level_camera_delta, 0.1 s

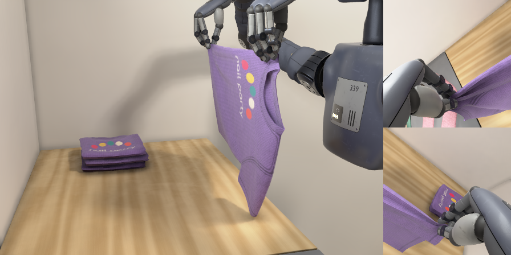R 50 59 1255, 2 100 0, -98 2 -21, 0, tips 15 38 125, 22 53 126, 2 51 125, -12 47 121, -28 49 109. L 141 58 832, 1 100 1, 98 -2 21, 1, tips 16 -37 126, 22 -53 126, 8 -53 127, -13 -47 121, -27 -49 109. Base. Camera 1226, 0 23 97, 100 2 0

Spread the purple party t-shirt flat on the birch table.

R478511495500500499500t504536482i497478489m502490495r500501500l500501500 L478510495500499498499t503462482i497522489m497512494r500500500l500500500 B500500500
